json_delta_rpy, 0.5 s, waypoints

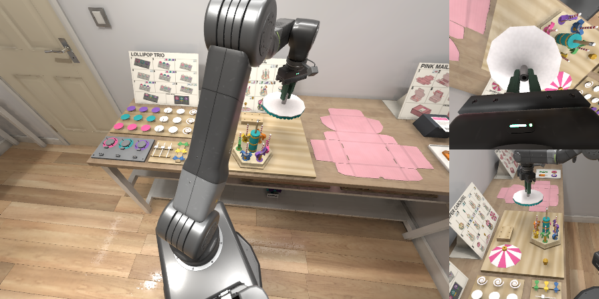R 389 -507 272, 0 0 -100, -5 100 0, 17. Camera -98 -32 685, 59 -24 -77, -38 -92 0

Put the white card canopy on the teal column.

{"arm": {"position": {"x": -48.6, "y": 146.9, "z": 65.6}, "rotation": {"roll": 0.2, "pitch": 0.1, "yaw": 1.4}, "grip": 0.12}}
